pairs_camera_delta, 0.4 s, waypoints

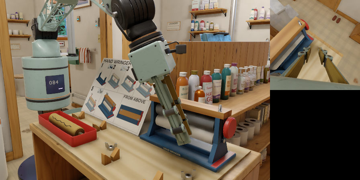R 126 109 583, 39 92 11, -29 24 -93, 37. Camera 358, 0 -98 -21

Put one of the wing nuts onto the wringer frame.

position x=+10 y=+67 z=-23 rotation rx=-3.5 ry=-7.0 rz=-8.4
